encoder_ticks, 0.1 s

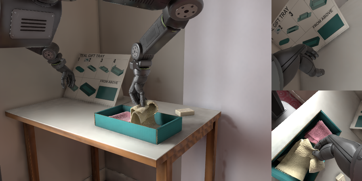R joints 85 41 -119 101 81 -54 -20, 441 -189 839, -7 -52 -85, 11 85 -52, 0, tips 15 38 102, 19 52 106, 3 47 105, -10 42 102, -23 44 92. L joints 79 62 -111 99 45 -41 65, 526 317 853, -9 0 -100, -100 -4 9, 43, tips 12 -12 105, 18 -67 105, 3 -68 105, -11 -68 102, -24 -69 92. Torso joints 768. Base. Camera -332 -656 1082, 82 53 -20, 54 -84 -1
3019,2516,697,3197,2975,1429,1822,0,15,38,102,19,52,106,3,47,105,-10,42,102,-23,44,92,2944,2756,789,3175,2564,1579,2785,43,12,-12,105,18,-67,105,3,-68,105,-11,-68,102,-24,-69,92,768,0,0,2048

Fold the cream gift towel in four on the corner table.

3012,2492,706,3187,2978,1429,1834,0,20,74,75,16,23,92,4,35,98,-10,43,102,-23,44,92,2944,2756,789,3175,2564,1579,2785,43,12,-12,105,18,-67,105,3,-67,105,-10,-68,102,-23,-69,92,768,0,0,2048
